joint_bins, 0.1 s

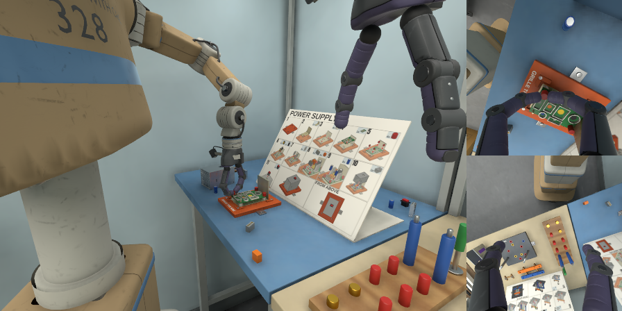R joints 124 7 -116 93 -67 32 85, 393 -114 309, 0 0 -100, 0 100 0, 126, tips 0 -74 146, 0 74 147. L joints 76 59 -118 112 -52 -18 11, 269 349 30, 0 -7 -100, 60 80 -6, 8, tips 0 13 130, 0 -12 131. Torso joints 639. Base. Camera 238 -349 350, 5 96 -27, 100 -6 -3

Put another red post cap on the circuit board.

128 128 128 128 128 128 128 255 128 128 128 128 128 128 129 126 128 130 124 126 133 29 128 130 128 128 127 128 128 128 128 128
